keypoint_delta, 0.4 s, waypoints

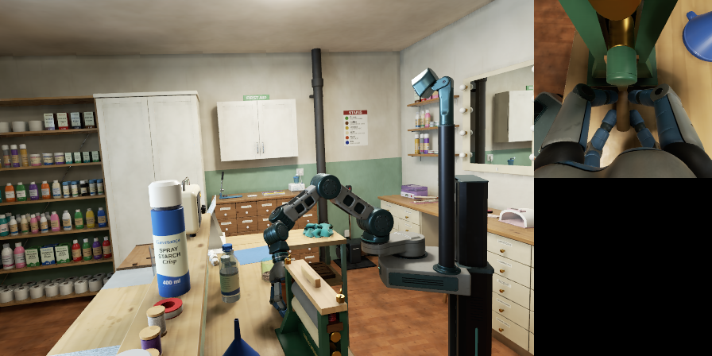R 46 535 941, 12 84 -53, -82 39 42, 31, tips 0 -24 156, 24 0 156, 0 25 156, -25 0 156. Base. Camera 564, -1 10 99, 100 6 0

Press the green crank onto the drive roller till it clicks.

R499497502536484481465517518t500470501i526500501m500524501r476500501 B500500500
